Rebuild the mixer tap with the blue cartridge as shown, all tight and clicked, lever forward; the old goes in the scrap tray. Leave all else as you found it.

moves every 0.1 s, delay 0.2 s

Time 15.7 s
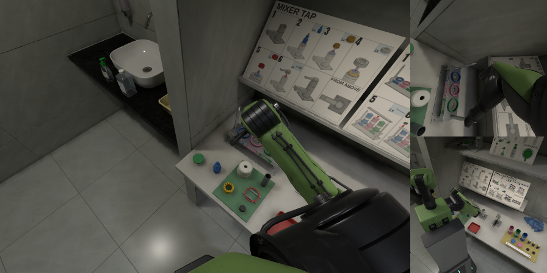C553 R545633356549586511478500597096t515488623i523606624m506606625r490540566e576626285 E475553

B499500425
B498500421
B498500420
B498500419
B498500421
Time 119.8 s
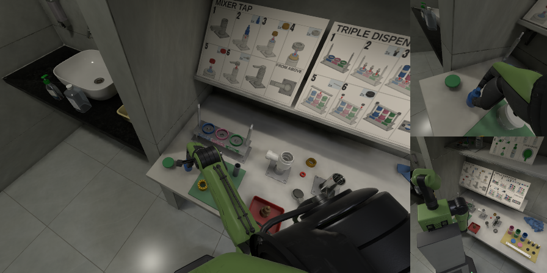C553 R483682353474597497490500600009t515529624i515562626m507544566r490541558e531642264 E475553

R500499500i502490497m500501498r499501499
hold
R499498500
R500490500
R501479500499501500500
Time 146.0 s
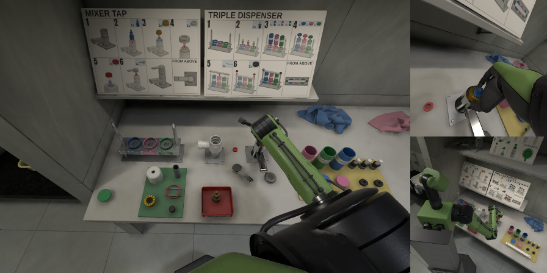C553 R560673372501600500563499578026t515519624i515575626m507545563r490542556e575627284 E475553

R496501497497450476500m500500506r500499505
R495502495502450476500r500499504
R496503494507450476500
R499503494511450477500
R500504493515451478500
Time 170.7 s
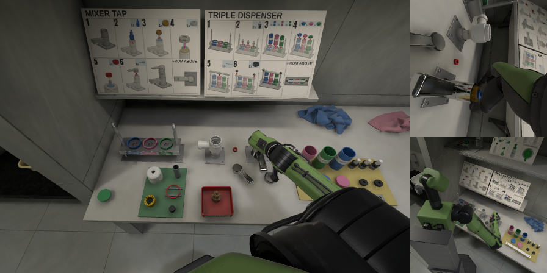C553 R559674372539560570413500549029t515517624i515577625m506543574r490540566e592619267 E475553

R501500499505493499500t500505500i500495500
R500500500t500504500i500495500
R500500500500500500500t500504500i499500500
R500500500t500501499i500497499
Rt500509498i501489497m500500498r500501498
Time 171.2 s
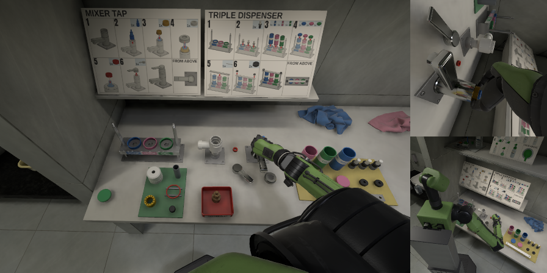C553 R560674371524547585404500527020t515523624i515572626m506543574r490540566e596616264 E475553

Rt501517496i502480495m500500497r500500497
Rt502520495i503477494m500500497r500500497
R500499500498502501500m500500497r500500497
R499499501496506501500t502521494i503477493m500500497r500500497
R498499503490515504500m500500497r500500497
R497497504484528508500m500500497r500500497
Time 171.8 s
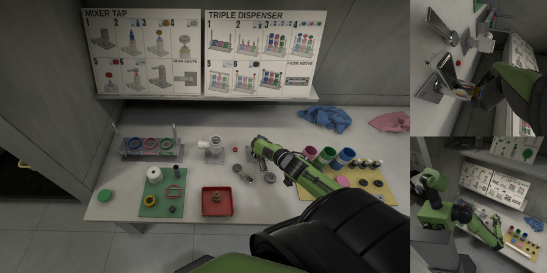C553 R560674371525549583404500529017t516525624i516571625m506544570r490540562e596616264 E475553

R497496505480538512500
R498496506481544516500i503478494m500500497r500501497
R500496506483547519500
R502497506486548522500m500500497
R503498505490549523500t501521494m500501498r500501499
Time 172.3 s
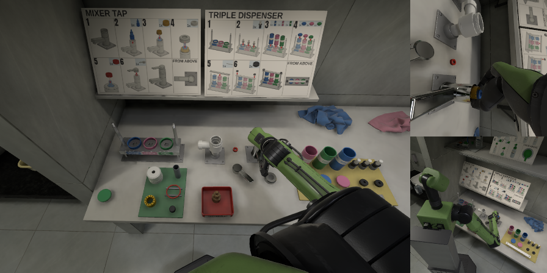C553 R559673372550579534445499583017t515525624i515570625m506544565r490541557e584625272 E475553

R505498504494550524500
R506499503499550523500
R507499501503550523500m500501499r500501499
R508500498508549523500t504520494i502480494
R508501496513548524500
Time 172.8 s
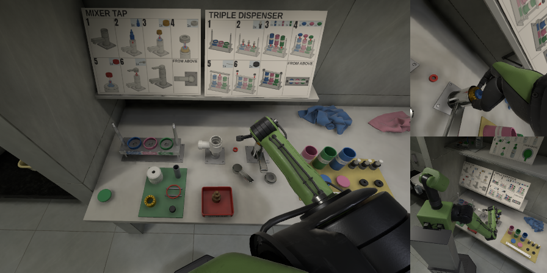C553 R559673372524597496522499598018t512524624i516570625m506545563r490542556e575627282 E475553

R507501494516542522500t506513497i501487497
R506501493516530518500t503503500i500497500
R503501496512515511500t501499500i500501500
R500500499499500499500t501497500i500502500
R497499503488485489500t500496500i500503500
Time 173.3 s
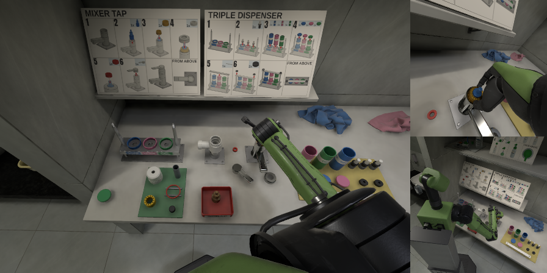C553 R560673372488598516579500561019t510524624i516571626m506545563r490543555e577626282 E475553

R496500505483470481500t500493500i500505500m500499502r500499501
R496500504483459477500t503494501i500505500m500499505r500499505
R496500501487453476500i499502500m500500506r500498508
R495500498492450476500t503499500m500500506r500498508
R495501497497449476500t502500500m500500506r500499505
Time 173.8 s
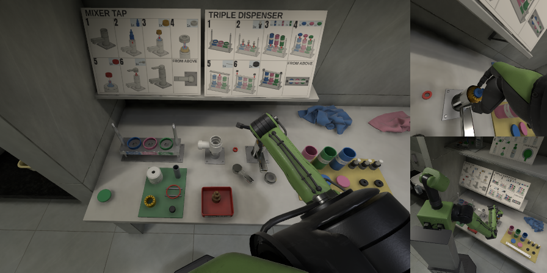C553 R560673372513599494545499589029t512517624i516578625m506544566r490542558e574627284 E475553

R496502496501450476500m500499505r500500503
R497503495505451476500t501500500
R498503494510451477500
R499503493515451479500m500500501
R501504493518452481500
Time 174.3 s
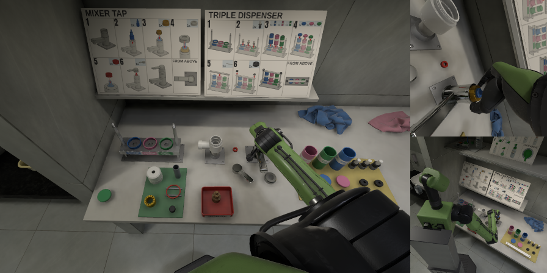C553 R560673372550583524457500590029t514516624i515577625m506544574r490540566e580626276 E475553

R503505494520456484500
R504505494521461488500t500503500i500497500
R503503495516474493500t500505500i500495500
R502501497509487497500i500495500
Rt500504500i500495500
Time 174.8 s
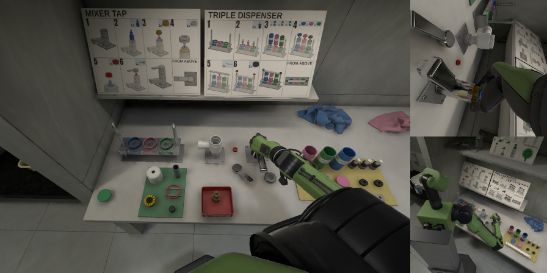C553 R560674371529551581406500533027t515518624i515575625m506544574r490540566e595617265 E475553

Rt500504500i500499500
hold
Ri500495499
Rt501511498i501485497m500500498r500500498
Rt503526491i504470490m500500497r500500497
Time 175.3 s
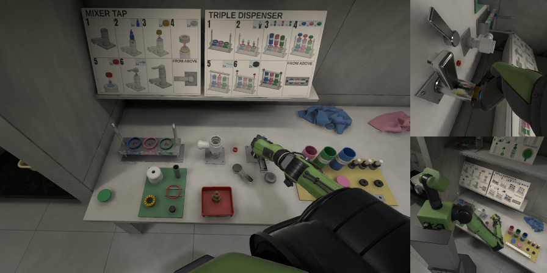C553 R560674371524547585404500527021t515523624i515573626m506544574r490540566e596616264 E475553

Rt505541482i507457480m500500497
R500500500t505543479i508455477m500500497r500500497
Rt505544478i508455476m500500497r500500497
R499500501498503501500t505543479i508455477m500500497
R498499502494508502500t505540482i507456479m500500497r500500497
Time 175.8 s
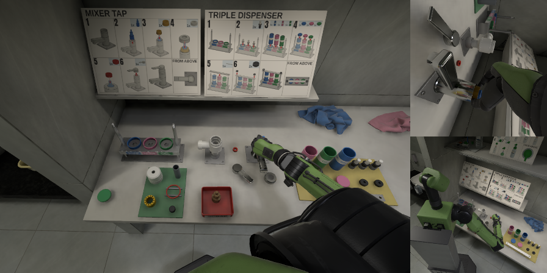C553 R560674371524547585404500527016t515526624i515571625m506544570r490541562e596616264 E475553

R497498504488518504500t505537484i507458482m500500497
R497497505484528507500t505534486i506461484m500500497r500501497
R497496506483535510500t504532487i505464486m500500497
R499497507484538512500t504530489i505467488m500500497r500501498
R502498509485538514500t503529490i503470489m500501498r500501499
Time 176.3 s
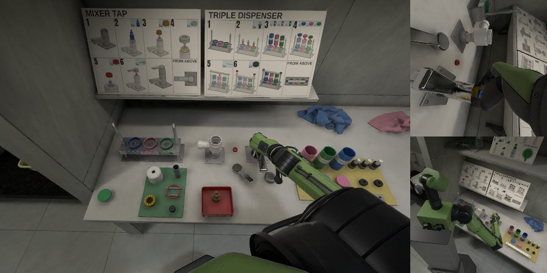C553 R559673371544566561419499559016t515526624i517569625m506544565r490541557e592620267 E475553

R505498510488538516500t505527491i504472491
R509498509490539517500t506526492i503477493r499501499
R510501507492539517500t501524492i499479493
R512501507494540517500t502526491i499477491
R516501506497540517500i502477491
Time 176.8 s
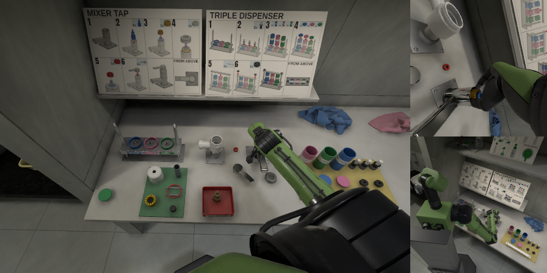C553 R558673372544589513474499596011t517529623i518564624m506545563r489543556e579627278 E475553

R517501503500540517500
R518501499502540516500t499520493i502481492
R517502497504539516500t498519493i499483493
R517503496507539516500t498517494
R518503493510538516500t497511497i499485495
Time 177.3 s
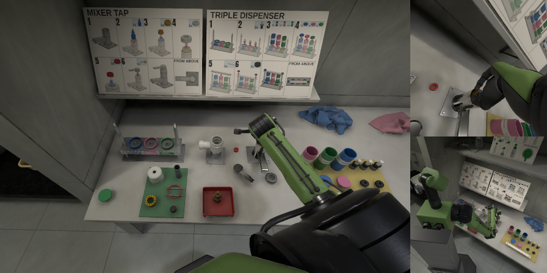C553 R558672373517598495535499594002t520535622i521560624m506545563r489543556e575627284 E475553

R518503489513535516500t496503500i499491497
R517503486514526514500t496497502i498498500
R516504485512517511500t496495502i497502500
R514505486506509505500t496494502i497505501
Rt497493502i497507502m500500501r501500501
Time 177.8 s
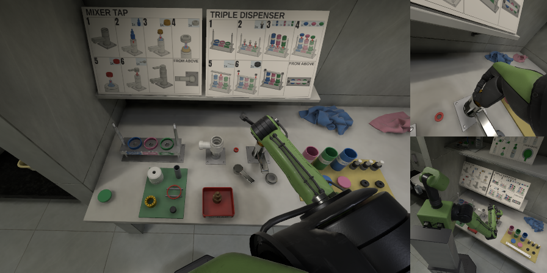C554 R559672374487598517578499562000t519541621i519553622m506545563r489543556e577626282 E475553

Rt497494502i496508502m500500502r501499502
Rt498495502i497509503m500499503r500499503
Rt498499501i498506503m500499503r500499503
Rt499496501i498509503m500499504r500499504
Rt499489501i497518503m500500506r500499505
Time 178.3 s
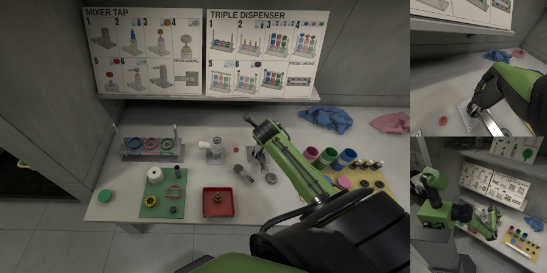C554 R559672374483596523581500559002t516532624i519554623m506544565r490542558e580626279 E475553

Rt499482500i496526502m500500506r500499506
Rt500485500i496528502m500500505r500499505
Ri495531502
R508506494499501500500i496521500
Ri498503500
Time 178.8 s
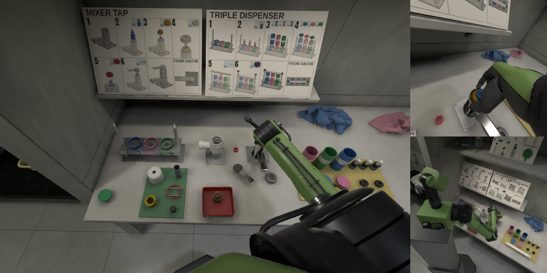C553 R560673372485597521582500558032t515515624i516580625m506543574r490540566e579626280 E475553

R495500503t500499500i500495501
R495499502
Ri501496500
R502500499
R502500499
